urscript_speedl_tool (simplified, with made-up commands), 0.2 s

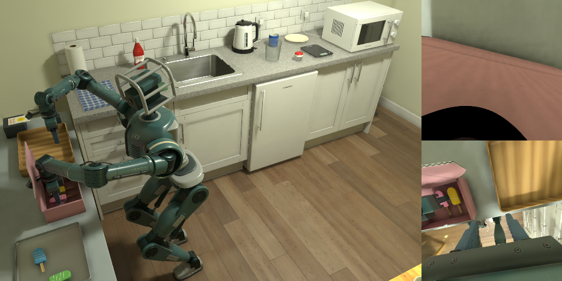R -739 974 1370, 0 100 0, -43 0 90, 59. L -703 1159 1154, -1 100 2, -43 -2 90, 39. Base. Camera 2000, 0 59 81, 100 0 0

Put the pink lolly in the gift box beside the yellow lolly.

right: speedl(in_tool([0.000, 0.000, 0.000, 0.00, 0.00, 0.00]), a=5)
right: rq_move(117)
left: speedl(in_tool([0.000, 0.000, 0.000, 0.00, 0.00, 0.00]), a=5)
left: rq_move(147)
set_base([0.000, 0.000, 0.00])
